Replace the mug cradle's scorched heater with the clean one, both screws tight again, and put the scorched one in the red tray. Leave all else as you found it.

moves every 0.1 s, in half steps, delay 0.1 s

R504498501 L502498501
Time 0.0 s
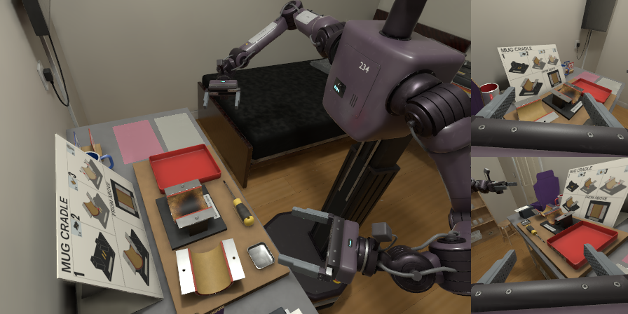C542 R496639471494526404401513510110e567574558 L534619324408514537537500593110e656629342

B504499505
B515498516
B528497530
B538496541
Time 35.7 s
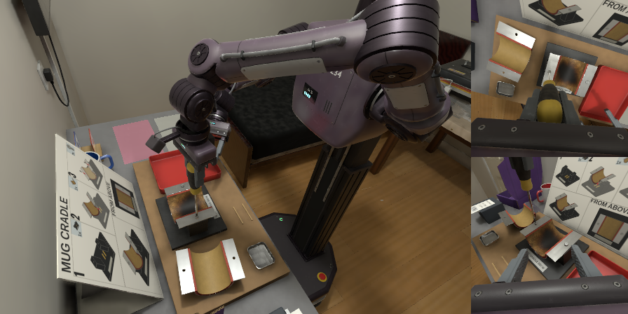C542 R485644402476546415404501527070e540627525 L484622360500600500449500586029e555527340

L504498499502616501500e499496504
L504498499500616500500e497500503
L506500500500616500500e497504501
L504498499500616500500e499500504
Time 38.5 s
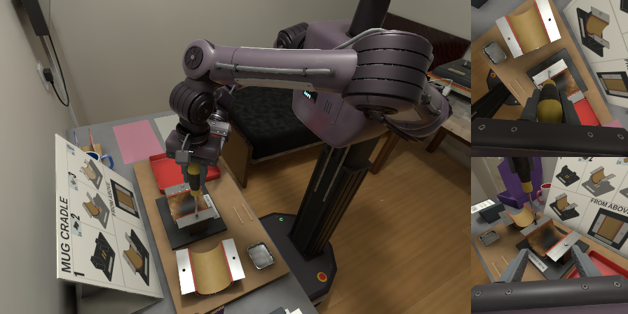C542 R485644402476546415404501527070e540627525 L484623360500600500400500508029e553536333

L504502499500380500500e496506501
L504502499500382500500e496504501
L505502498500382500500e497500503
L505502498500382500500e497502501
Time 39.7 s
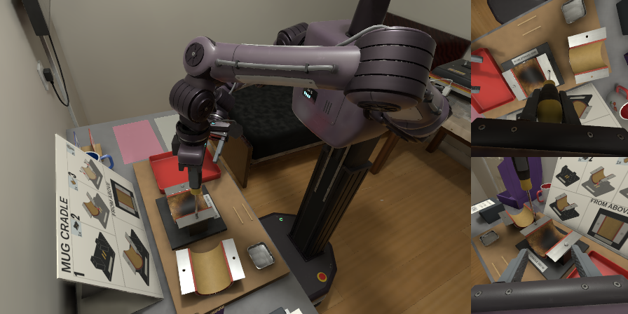C542 R485644402476546415404501527070e540627525 L485622360500600500484500401029e554534334

L500498500500614500500
L503500499500616500500
L503498499500616500500
L504498501502616501500e502486513
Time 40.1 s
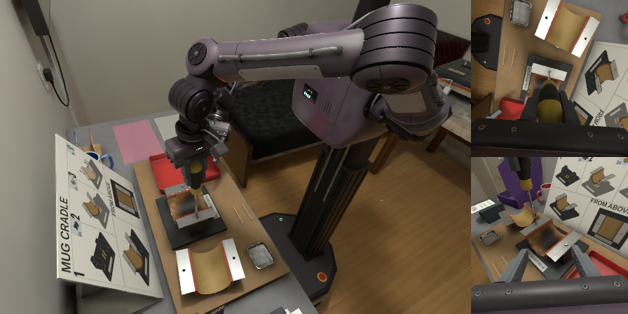C542 R485644402476546415404501527070e540627525 L484622360501600500413500450029e555529338

L504498501501616503500e499496504
L504498499499614502500e499500504
L503498499500614500500e496502505
L504498501500616500500e497502503
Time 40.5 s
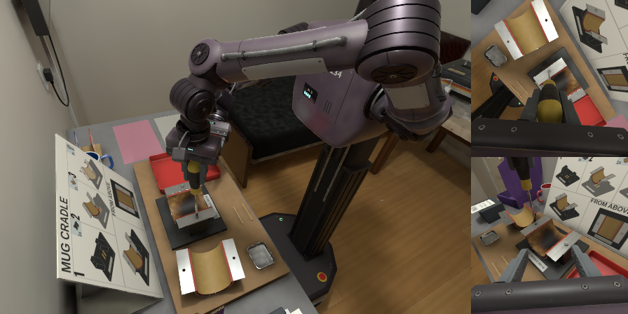C542 R485644402476546415404501527070e540627525 L485622360500600500407500536029e556527340

L504498501500616500500e497502501
L504498499500616500500e496504499
L504498499502614501500
L504498499502616501500e499498504
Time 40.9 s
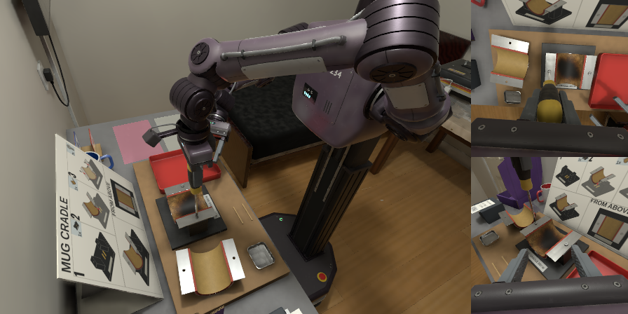C542 R485644402476546415404501527070e540626525 L485622361500600500470500595029e556527340

L504498499500616500500e497504501
L505500498500616500500e497502503
L505498498500616500500e498498506
L505498498500614500500e499500504
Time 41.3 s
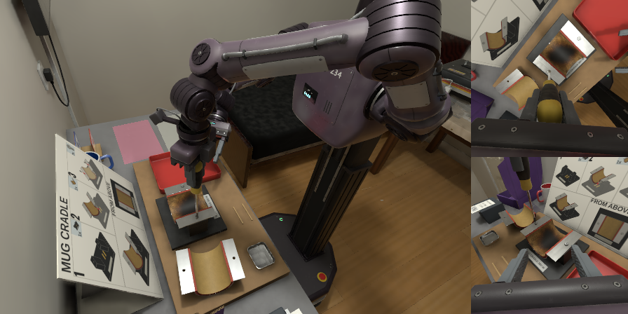C542 R485644402476546415404501527070e540627525 L485622361500600500555500583029e556527341

L504506499502614501500e492514493
L503512499502600501500e488522485
L503510497500516500500e486530480
L504504499500430500500
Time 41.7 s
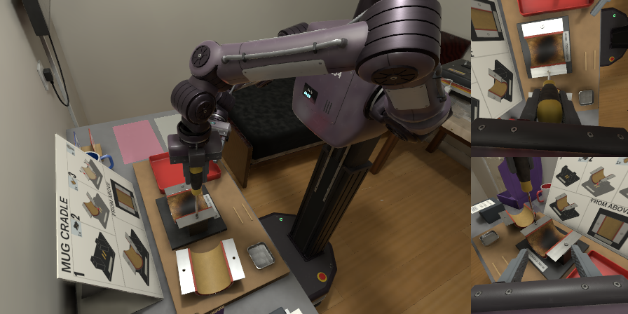C542 R485644402476546415404501527070e540627525 L485623360500600500599500515029e556528339

L504502499500390500500
L503502499501382498500e490524488
L503502499501382498500
L503502499500382500500e490522492
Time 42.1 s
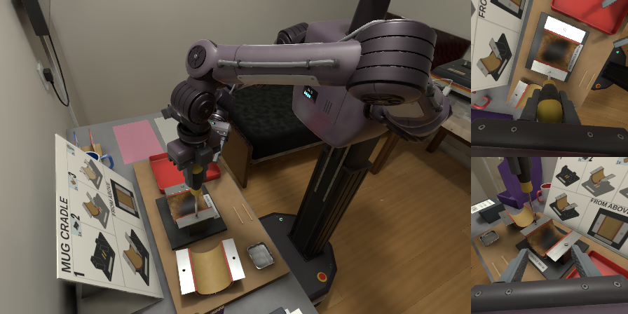C542 R485644402476546415404501527070e540627525 L485623361500600500567500574029e554534335

L504502499500382500500e495512496
L503502499500382500500e495504502
L503502499500382500500e495506502
L503502499500382500500e495504502
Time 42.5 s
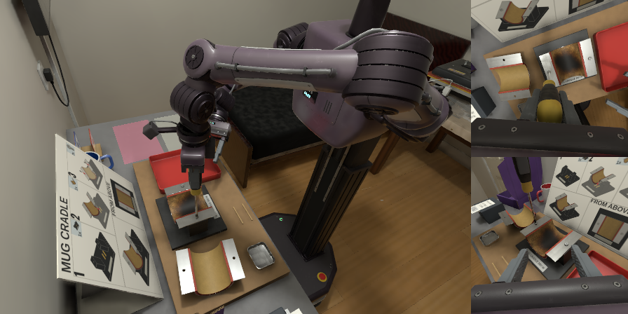C542 R485643402476546415404501527070e540626525 L485623360500600500485500599029e553536333

L503502499500382500500e494502504
L503502499500382500500e496500505
L503502499500382500500e497504503
L503502497500384500500e497502503
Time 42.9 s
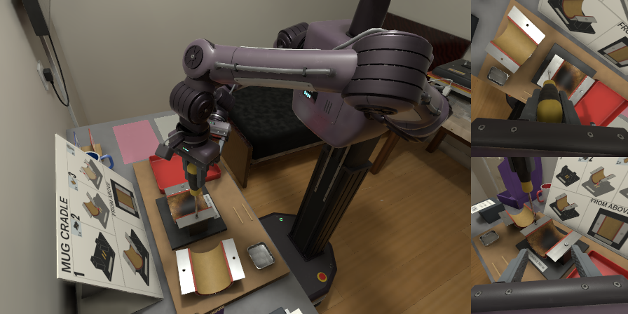C542 R485644402476546415404501527070e540627525 L484623360500600500413500550029e553536333

L503502497500384500500e497502501
L503502497500382500500e496506501
L505502498500384500500e495504502
L505502498500382500500e497502501
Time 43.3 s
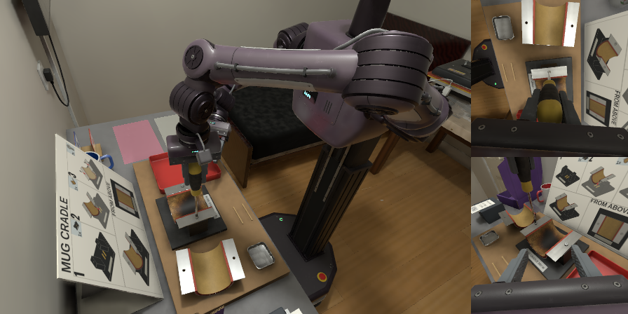C542 R485644402476546415404501527070e540627525 L484623360500600500407500464029e553536333

L505502498500382500500e497502501
L504502499500384500500e497502503
L504502499500384500500e496506501
L504502499501390498500e497500503
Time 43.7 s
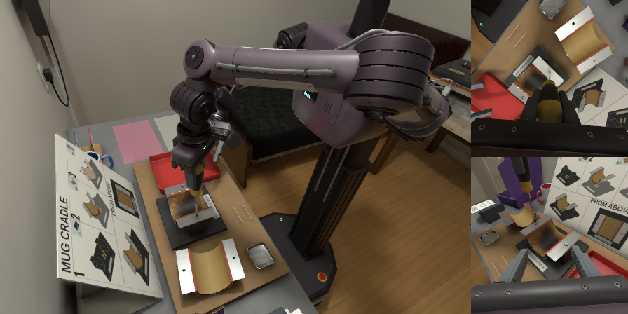C542 R485644402476546415404501527070e540627525 L485623360500600500469500405029e553536333

L503496497501432498500
L504488499500478500500
hold
hold
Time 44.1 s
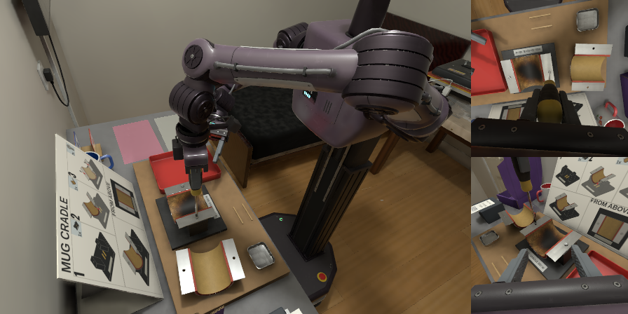C542 R485644402476546415404501527070e540626525 L485622360500600500521500402029e553536333

hold
L503498499
L503498499500508500500
L503498499500550500500e502486513
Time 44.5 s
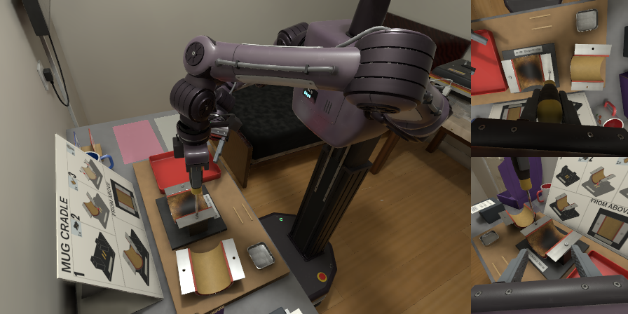C542 R485644402476546415404501527070e540626525 L485621360500600500521500402029e553536333

L503498499500594500500
L503496499500612500500
L503496499502614501500e504476523
L500498500501614503500
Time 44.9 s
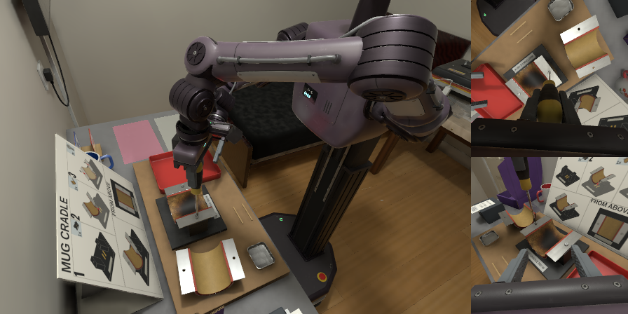C542 R485644402476546415404501527070e540627525 L485621360501600500462500407029e554532336

L502498501499614502500
L503498499500616500500e499490515
L503498499500616500500e496500505
L503498499499614502500e496504501
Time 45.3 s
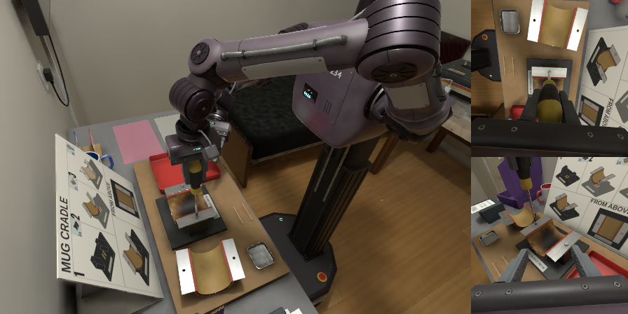C542 R485644402476546415404501527070e540627525 L484621360500600500404500471029e556527340

L504498501499614502500e496506499
L504498501500616500500e496504501
L504498499500616500500
L504498499500614500500e498498506
